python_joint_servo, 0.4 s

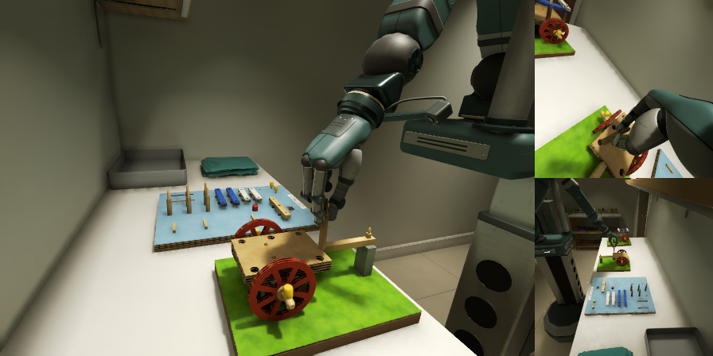R joints -102 32 117 -6 0, -65 527 170, 0 0 -100, -21 98 0, 1, tips 15 35 124, 16 57 126, 6 45 63. Torso joints 708. Base. Camera -350 731 326, 88 -36 -30, -36 -93 5
arm.servo_j([-1.776, 0.552, 2.041, -0.101, -0.004])
arm.gripper.move(0.001)
arm.move_thumb(0.015, 0.035, 0.124)
arm.move_index(0.016, 0.057, 0.126)
arm.move_middle(0.006, 0.045, 0.063)
torso.move(0.708)
base.move(0.000, 0.000, 0.000)

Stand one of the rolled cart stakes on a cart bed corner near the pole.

arm.servo_j([-1.776, 0.560, 2.037, -0.101, -0.002])
arm.gripper.move(0.000)
arm.move_thumb(0.016, 0.043, 0.122)
arm.move_index(0.017, 0.048, 0.123)
